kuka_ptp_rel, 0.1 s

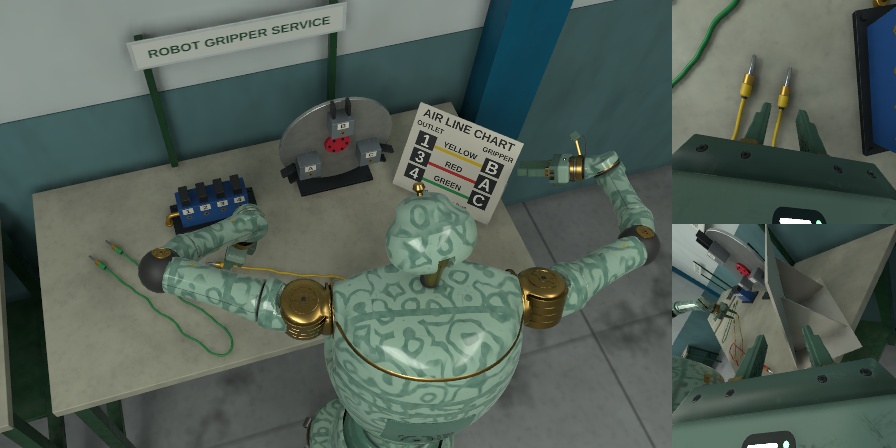R joints 75 67 -83 66 -43 81 -90, 545 -368 174, 30 88 -36, 73 -46 -50, 50. L joints 100 74 -122 120 86 -92 162, 380 430 46, 7 33 -94, 98 -18 1, 36. Torso joints 325. Base. Camera -507 252 1647, 52 -6 -85, -7 -100 3

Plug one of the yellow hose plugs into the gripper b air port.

R: PTP_REL {A1 0.01, A2 -0.01, A3 0.02, A4 -0.26, A5 -0.11, A6 0.31, A7 -0.17}
